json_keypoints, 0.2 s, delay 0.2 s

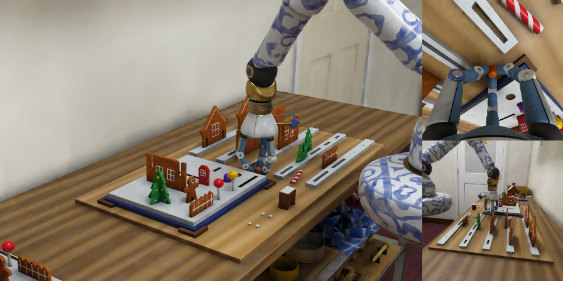R 469 -130 812, 0 1 -100, 16 99 1, 16, tips 0 -17 146, 14 8 146, -14 8 146. Camera 314 1274 1397, 18 -92 -34, -98 -20 1
{"arm": {"points": [469.3, -130.3, 932.4, 466.3, -147.6, 812.3, 472.0, -111.6, 812.5], "thumb": [0.0, -16.5, 146.2], "index": [14.0, 7.7, 146.2], "middle": [-14.1, 7.8, 146.1]}}

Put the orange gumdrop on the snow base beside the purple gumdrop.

{"arm": {"points": [469.4, -130.2, 937.7, 467.6, -139.3, 817.7, 470.8, -119.6, 817.8], "thumb": [0.0, -4.1, 141.3], "index": [1.2, 1.1, 139.8], "middle": [-0.4, 0.5, 139.1]}}
